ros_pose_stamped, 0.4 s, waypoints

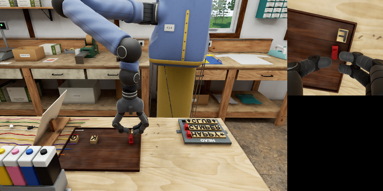R 767 -122 64, 0 -1 -100, -36 93 0, 14, tips 0 -19 159, 15 18 160, -15 18 160. Base. Camera 1360 93 554, -87 -23 -44, -25 97 0
pose: {position: {x: 0.7666, y: -0.1216, z: 0.0638}, orientation: {x: 0.185, y: -0.983, z: 0.003, w: 0.003}}
gripper: {position: 0.0145}
thumb: {thumb_x: 0.0000, thumb_y: -0.0191, thumb_z: 0.1587}
index: {index_x: 0.0152, index_y: 0.0180, index_z: 0.1605}
middle: {middle_x: -0.0152, middle_y: 0.0178, middle_z: 0.1603}
base: {forward: 0.0000, left: 0.0000, turn_left: 0.000}

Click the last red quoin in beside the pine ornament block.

pose: {position: {x: 0.7646, y: -0.1227, z: 0.0376}, orientation: {x: 0.176, y: -0.984, z: 0.002, w: 0.004}}
thumb: {thumb_x: 0.0000, thumb_y: -0.0189, thumb_z: 0.1586}
index: {index_x: 0.0152, index_y: 0.0184, index_z: 0.1606}
middle: {middle_x: -0.0152, middle_y: 0.0179, middle_z: 0.1602}
